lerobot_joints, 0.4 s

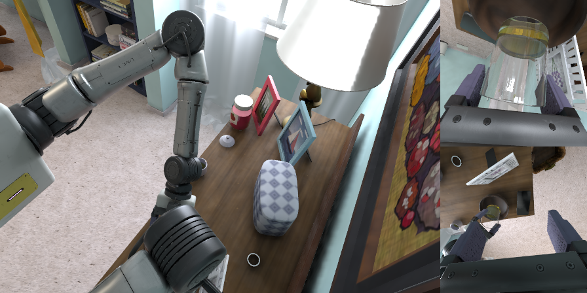R joints 107 0 -83 66 -77 103 -111, 540 82 1200, 0 0 -100, 0 -100 0, 94. L joints -47 130 18 131 140 -7 126, 404 209 968, 19 -64 -74, 93 35 -6, 79. Torso joints 321. Camera 606 -12 1707, -25 58 -78, 86 50 9
{"right_j1.pos": 106.9, "right_j2.pos": -0.4, "right_j3.pos": -82.7, "right_j4.pos": 65.6, "right_j5.pos": -77.2, "right_j6.pos": 103.3, "right_j7.pos": -111.4, "right_grip.pos": 100, "left_j1.pos": -47.4, "left_j2.pos": 129.6, "left_j3.pos": 17.7, "left_j4.pos": 130.8, "left_j5.pos": 140.2, "left_j6.pos": -7.4, "left_j7.pos": 126.3, "left_grip.pos": 84, "t1.pos": 320.6}

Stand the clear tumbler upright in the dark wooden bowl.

{"right_j1.pos": 106.9, "right_j2.pos": -0.4, "right_j3.pos": -82.7, "right_j4.pos": 65.5, "right_j5.pos": -77.2, "right_j6.pos": 103.3, "right_j7.pos": -111.5, "right_grip.pos": 100, "left_j1.pos": -56.7, "left_j2.pos": 129.7, "left_j3.pos": 19.4, "left_j4.pos": 128.3, "left_j5.pos": 137.8, "left_j6.pos": -2.9, "left_j7.pos": 123.8, "left_grip.pos": 70, "t1.pos": 320.7}
